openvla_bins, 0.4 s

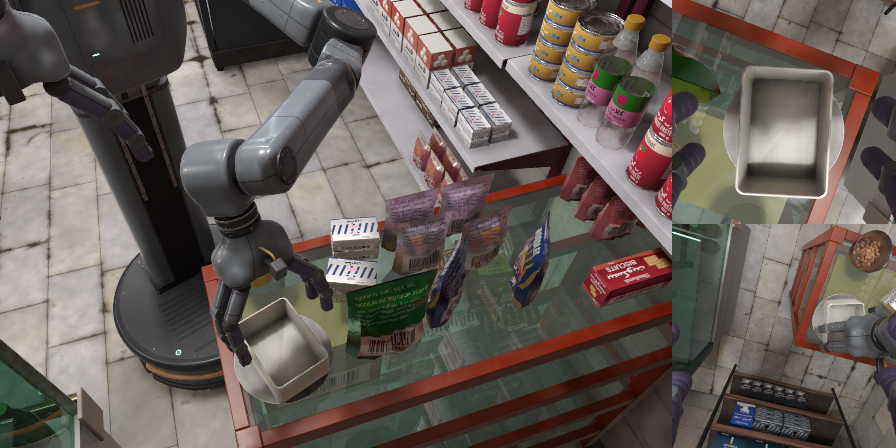R -300 -58 583, 0 64 77, 82 -45 37, 151, tips 22 -87 176, 22 87 176, -22 87 176, -22 -87 176. L -88 151 839, 24 83 51, -79 47 -39, 130, tips 22 75 176, 22 -74 176, -22 -74 176, -22 74 176. Camera 884, 0 -64 -77

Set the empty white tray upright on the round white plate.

128 128 128 128 128 128 255 128 128 128 128 128 128 128 128 128 128 128 128 127 114 111 128 128 128 219 128 128 128 128 128 128 128 128 128 128 128 128
